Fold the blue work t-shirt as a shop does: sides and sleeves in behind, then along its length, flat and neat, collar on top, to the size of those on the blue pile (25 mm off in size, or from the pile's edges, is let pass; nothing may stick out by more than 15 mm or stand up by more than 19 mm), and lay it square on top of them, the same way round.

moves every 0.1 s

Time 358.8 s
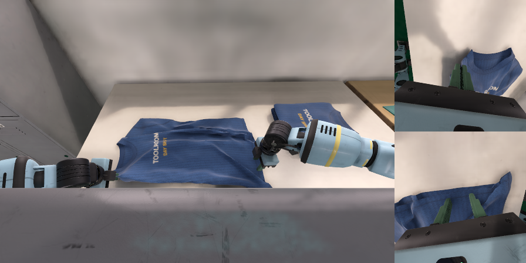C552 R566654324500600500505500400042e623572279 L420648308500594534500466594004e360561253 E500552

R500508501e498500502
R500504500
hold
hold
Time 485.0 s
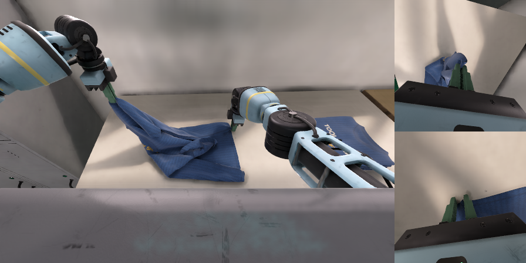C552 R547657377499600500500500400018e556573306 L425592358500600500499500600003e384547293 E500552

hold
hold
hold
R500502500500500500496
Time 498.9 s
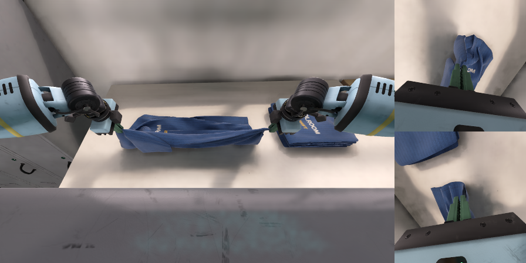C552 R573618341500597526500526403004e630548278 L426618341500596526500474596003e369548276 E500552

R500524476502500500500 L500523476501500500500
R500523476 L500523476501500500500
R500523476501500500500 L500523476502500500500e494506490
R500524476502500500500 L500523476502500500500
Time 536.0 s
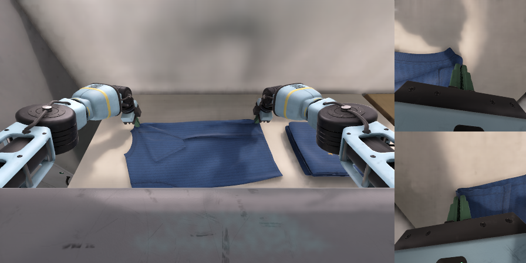C552 R579654386500598521500521402003e585568305 L422654381500599510500490599004e416568305 E500552

hold
R500500500
hold
hold
hold
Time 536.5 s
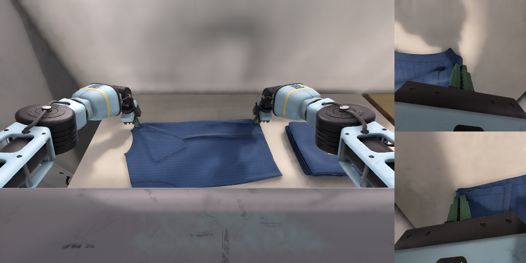C552 R579654387500598521500521402003e584568305 L422654381500599511500489599004e415568305 E500552

L500500499
hold
hold
hold
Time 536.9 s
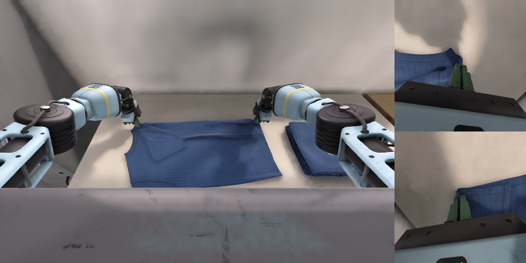C552 R579654387500598521500521402003e584568305 L422654381500599511500489599004e415568305 E500552

R501500501500500501514 L499499501500500500515
R501501501500500501513 L499499501500500500512
hold
R500501500500500500507 L500501500499500500507
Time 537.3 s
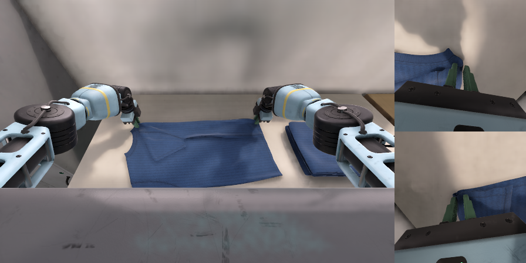C552 R579654387499598521500521402016e584569305 L422653381500599511500489599017e415568305 E500552

hold
hold
hold
L500500501501500500500
R500500505503500500500 L500500505504500501500
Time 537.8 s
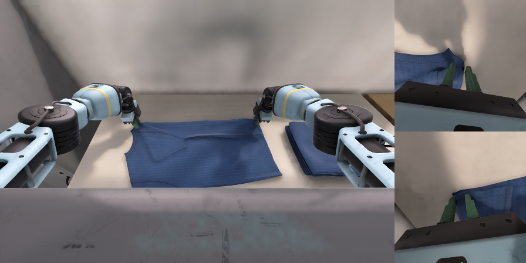C552 R579654387499598521500521402024e583569305 L422654381500600510500490600024e416568305 E500552

R500499510506500500500 L500500510508500501500
R500499512508500500503 L500500512509500500500
R500496511508500500510 L499497511509500500510
R500484508506500500500 L500484508507500500500
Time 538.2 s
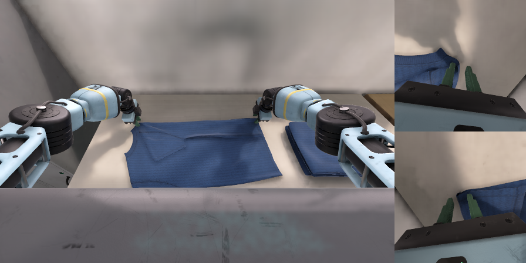C552 R579654391499596530500530404033e585568305 L422654385500598521500479598025e412567304 E500552

R500470502 L500470503504500500505
R500466493499500500500 L500465495499500500500
R500470485494500500504 L500470488495500500500e483474498
R500472483492500500500 L501472486494500499500e485476498
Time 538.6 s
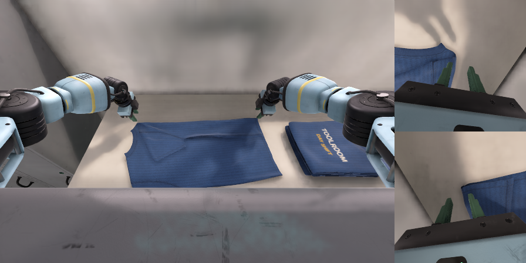C552 R579641389500595530500530405038e596557304 L422640384499597523500477597036e403556303 E500552

R500471483492500500500 L500471485494500499504e486478496
R499470483492500500500 L500470485495500500500
R500473483492500500500 L500473486495500500500
R500485489 L500485491496501500500
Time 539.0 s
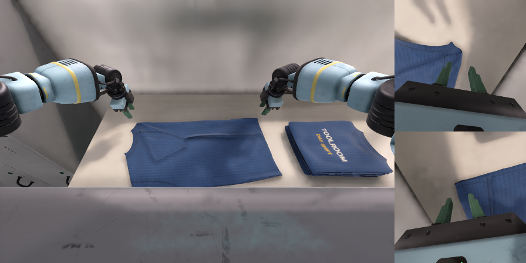C552 R579628382500598519500519402038e601548303 L422628378500599515500485599040e397547302 E500552

R500495497498500501503
L501500500
hold
hold
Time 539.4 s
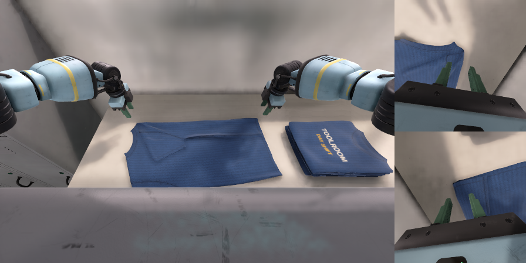C552 R579627381499598517499517402041e602547302 L422627377500599514500486599040e397546301 E500552

hold
hold
hold
R500500500 B499500500
B492497500
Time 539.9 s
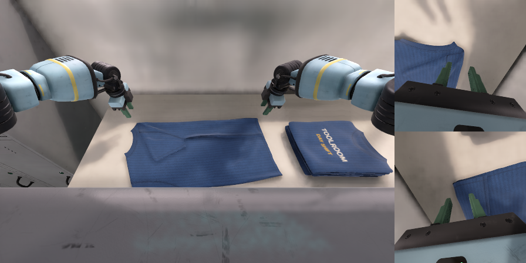C552 R579627381499598517500517402041e602547302 L422627377500599514500486599040e397546301 E500552

B479492500
B465486500
B454482500
B448479500
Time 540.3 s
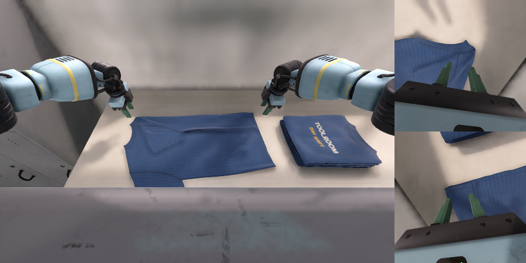C552 R580627381499599517499517401041e602547302 L422627377500599514501486599040e397546301 E500552

B448479500
B453481500
L499501502 B462485500
B474490500
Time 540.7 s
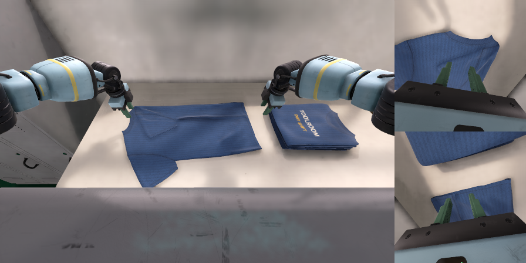C552 R579627382499598518499518402041e602547303 L422626378500599514500486599040e396547302 E500552

B489496500
hold
hold
hold
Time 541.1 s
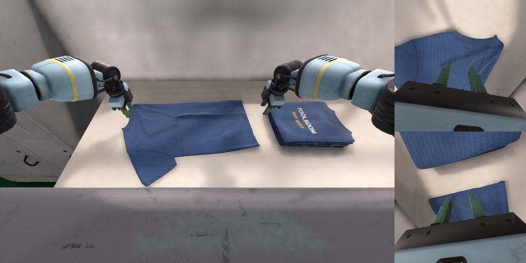C552 R580627381499598517500517402041e602547302 L422627377500599514500486599040e397546301 E500552

hold
hold
hold
hold
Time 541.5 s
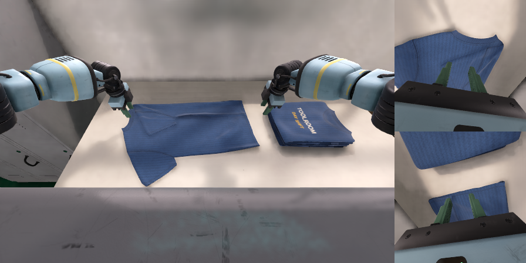C552 R579627381499598517499517402041e602547302 L422627378500599514500486599040e397546301 E500552

hold
hold
R499502492499500500500 L506502483
R497505486498500499500 L511505468499500500500
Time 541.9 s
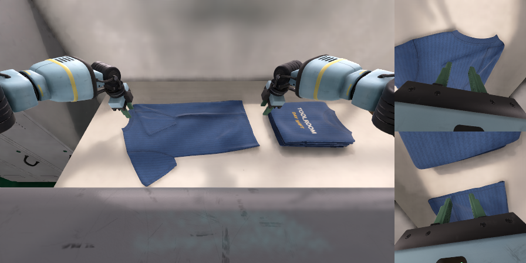C552 R579627380499599517500517401041e603547302 L423627375500599514500486599040e395546300 E500552

R496505483498500499500 L513506462498500500500
R496504483498500500500 L513505462498500500500
R497505483497500500500 L514506462498500500500
R497506483 L514506462498500500500
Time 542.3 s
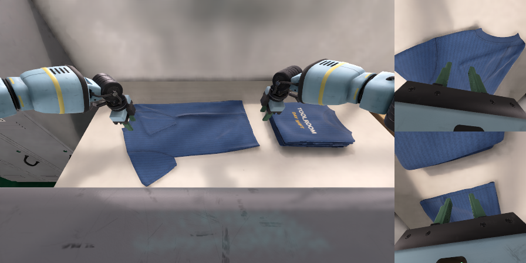C552 R578630373500599514500514401041e606546300 L429630359500599512500488599040e387543295 E500552

R496505483498500500500 L513505462498500500500
R496505483497500500500 L513505462497500500500e491496493
R496505484497500500500 L513506462e493496494
R496505484497500500503 L513506463498500500500
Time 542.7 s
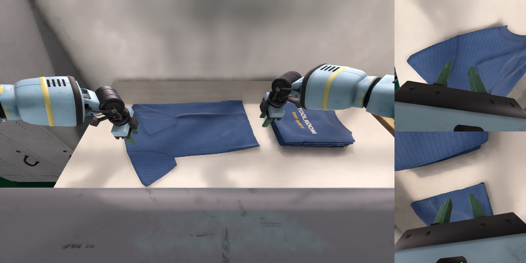C552 R576631366500599511500511401041e610546298 L434632344500600509501491600040e383542291 E500552

R496504483 L514505463498500500500
R497505483498500500500 L513506462497500500500
R497505483497500500500 L513506462
R496505483497500501500 L513506462498500500500
